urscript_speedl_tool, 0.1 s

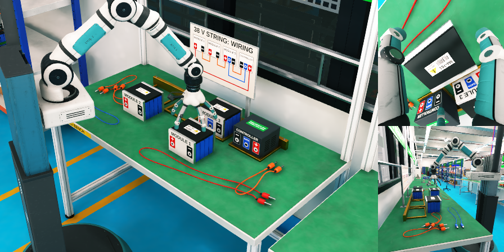R 24 1226 1944, 0 100 -1, 71 0 71, 158, tips 0 -100 140, 95 -31 141, 59 81 141, -59 81 141, -95 -31 140. Base. Camera 1394, 0 54 84, 100 -1 0

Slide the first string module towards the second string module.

speedl(in_tool([-0.002, 0.002, 0.059, 0.00, 0.00, 0.00]), a=5)
rq_move(0)
set_thumb([0.000, 0.000, 0.000])
set_index([0.000, 0.000, 0.000])
set_middle([0.000, 0.000, 0.000])
set_ring([0.000, 0.000, 0.000])
set_little([0.000, 0.000, 0.000])
set_base([0.000, 0.000, 0.00])
